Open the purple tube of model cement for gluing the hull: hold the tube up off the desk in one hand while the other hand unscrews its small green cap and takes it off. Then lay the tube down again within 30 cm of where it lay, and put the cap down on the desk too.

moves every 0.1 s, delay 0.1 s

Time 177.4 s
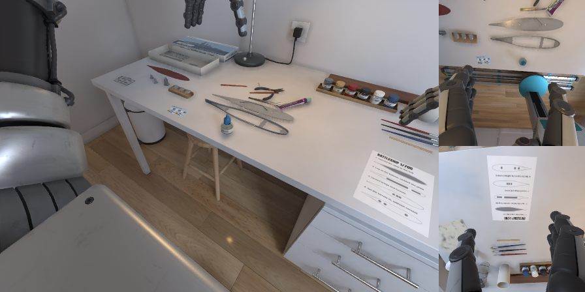C546 R620564330500600500417500556126t500425645i523574647m500574647r477574647e631519246 L497532387500600500583500444126t500576645i523426647m500426647r477426647e430498344

hold
Li500498499r500498499
Li500490495r500490495
Li500486493r500486493
Li500480489r500480489
Li500484491r500484491
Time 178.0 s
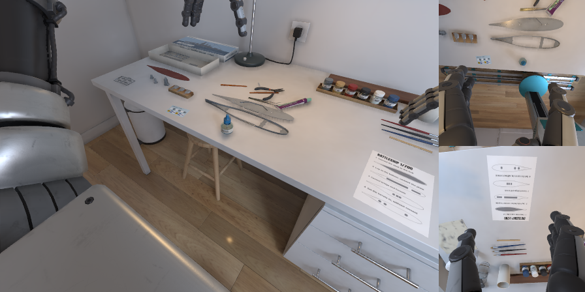C546 R620564330500600500417500556126t500425645i523574647m500574647r477574647e631519246 L497532387500600500583500444126t500576645i523413640m500426647r477413640e430498344

Li500487491r500487491
Li500491492r500491492
hold
hold
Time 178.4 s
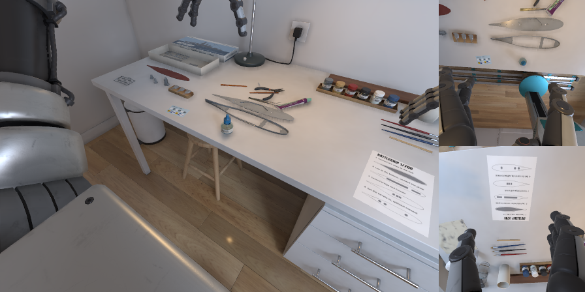C546 R620564330500600500417500556126t500425645i523574647m500574647r477574647e631519246 L497532387500600500583500444126t500576645i523401632m500426647r477401632e430498344

B500500496
Li500499500r500499500 B500500485
B500500470
B500500455
